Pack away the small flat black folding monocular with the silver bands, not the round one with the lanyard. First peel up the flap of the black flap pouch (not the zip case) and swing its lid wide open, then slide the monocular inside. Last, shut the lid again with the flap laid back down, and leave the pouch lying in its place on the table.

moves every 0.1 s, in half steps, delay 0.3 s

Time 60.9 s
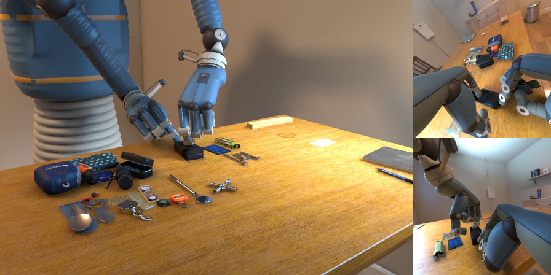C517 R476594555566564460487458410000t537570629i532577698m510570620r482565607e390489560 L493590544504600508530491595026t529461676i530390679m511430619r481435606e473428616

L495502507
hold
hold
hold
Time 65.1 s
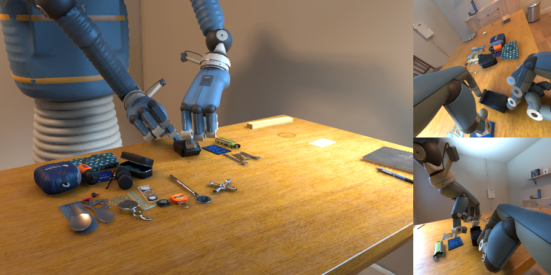C517 R477594555566564460487458410000t537570629i532576698m510570620r482565607e390489560 L495590538504600509530490595026t529461676i530389679m511430620r481435606e470433613

L483500532
L483502528
L486504524
L488504519
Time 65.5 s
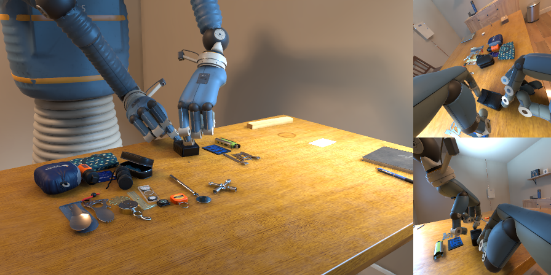C517 R476594555566564460487458410000t536570629i532576698m510570620r482565607e390489560 L493590542504600509530491595026t529461676i530389679m511430620r481435606e472430615

L491504513
hold
hold
hold
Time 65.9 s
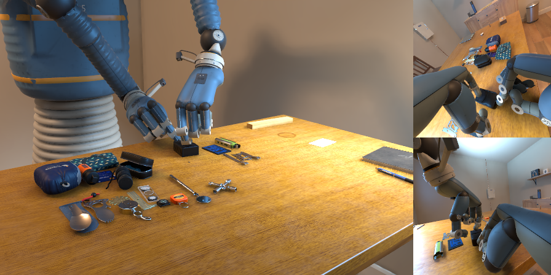C517 R476594555566564460487458410000t536569629i532576698m510570620r482565607e390489560 L491591545504600508530491595026t529461676i530389678m511430620r481435606e475428617

R478474504 L503476514i500498500
R458450504i499502501 L513446525502500502500
R429430491 L530418541501494510500
R409426473i500501500 L546402558502488522500
R397432454 L560404572503484534500i500501500
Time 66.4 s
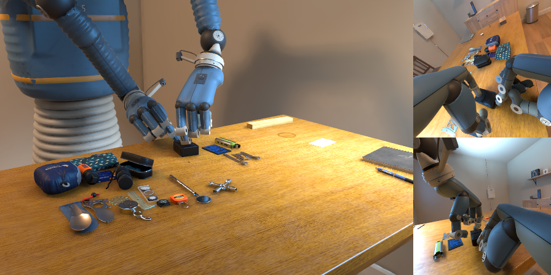C517 R476593555566564460487458410000t536569629i532576698m510570620r482565607e390489560 L491590546503600509530491595026t529461676i530389678m511430620r481435606e475428617

R396438442 L567408582504482540500e557480546
R406452443i500499500 L571416587504482544500e570494553
R423462452i500498500 L571422587504482544500e576506557
R449478471i500499500 L567432582502482544500
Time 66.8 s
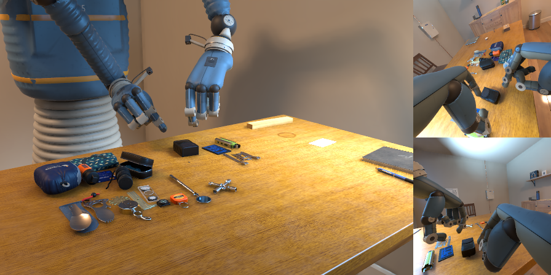C517 R463582553566565461487458410000t537570629i532577698m510570620r482565607e385478550 L497577554495600508526493596027t529461676i530388678m511430620r481435606e478417623

R474486485 L556444573502482544500
L539462552502484540500
L524478534501488532500
L510490517502494520500
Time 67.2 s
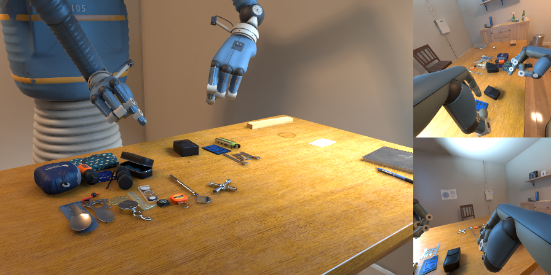C517 R450575544566564461487459410000t537570629i532577698m510570620r482565607e378470541 L507564567471595507518498598026t529461676i530389678m511430620r481435606e490413634

hold
hold
R496498500
hold
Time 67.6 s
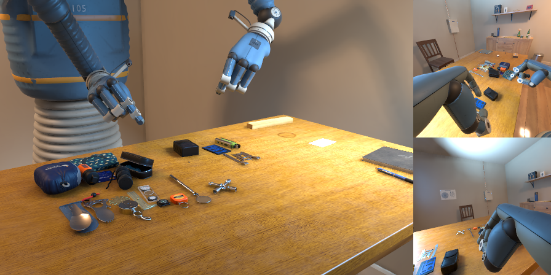C517 R449575544566564461487458410000t537570629i532577699m510570620r482565607e377470540 L512559574452588504510501599026t529461676i530389678m511430620r481435606e499418640

hold
hold
hold
R496498500 L496496498
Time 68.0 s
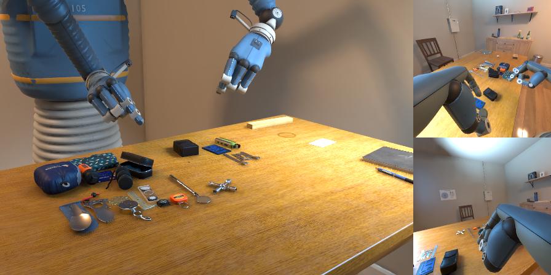C517 R449575544566564460487458410000t537570629i532577699m510570620r482565607e377470540 L512559574451587504510501599026t529461676i530389678m511430620r481435606e499418640

hold
hold
hold
hold
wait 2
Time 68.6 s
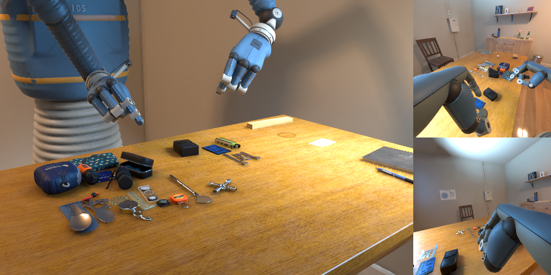C517 R449575544566564460487458410000t537570629i532577699m510570620r482565607e377471540 L512559574451587505510501599026t529461676i530389678m511430620r481435606e499418639

hold
hold
hold
hold
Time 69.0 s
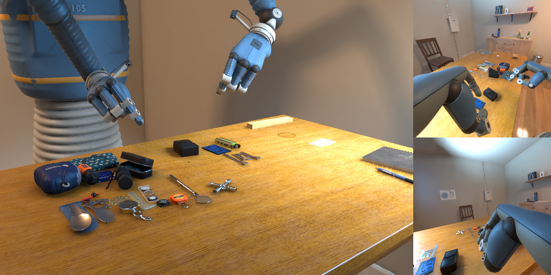C517 R449575544566564460487458410000t537570629i532577699m510570620r482565607e377471540 L512559574451587505510501599026t529461676i530389678m511430620r481435606e499418639

hold
hold
hold
hold
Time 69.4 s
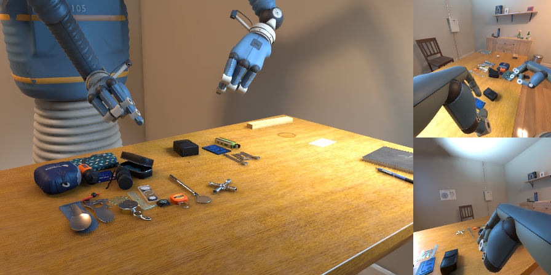C517 R449575544566564460487458410000t537570629i532577699m510570620r482565607e377471540 L512559574451587505510501599026t529461676i530389678m511430620r481435606e499418639

done
